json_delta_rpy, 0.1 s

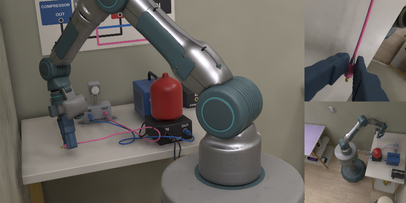R 287 471 47, -27 -17 -95, -80 -50 32, 12. Base. Camera -913 108 606, 94 8 -33, 6 -100 -5

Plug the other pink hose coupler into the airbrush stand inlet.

{"arm": {"grip": 0.00}}
